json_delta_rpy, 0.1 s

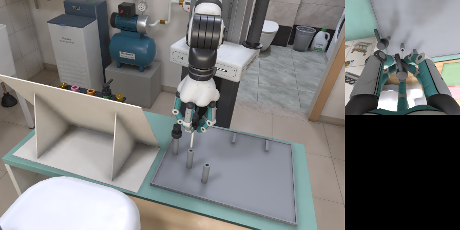R 593 225 175, 0 0 -100, 77 64 0, 23, tips 0 -21 144, 18 -6 146, 11 15 145, -11 15 145, -19 -6 145. Base. Camera 1134 447 634, -71 -38 -60, -50 86 5

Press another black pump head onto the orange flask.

{"arm": {"position": {"x": -0.4, "y": -1.6, "z": 6.1}, "grip": 0.06}}
